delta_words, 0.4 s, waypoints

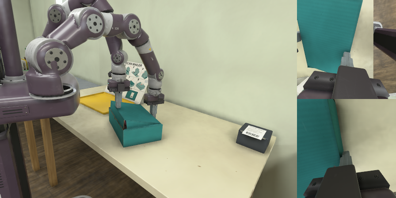R 44 384 871, 0 100 -1, 89 0 46, 0. L -129 308 814, -2 100 -1, -91 -2 -40, 0. Base. Camera 451, 2 32 95, 100 -5 0

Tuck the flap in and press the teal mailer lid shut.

R right 0 L left 1 down 22 near 2 tipaway 0 B500500500
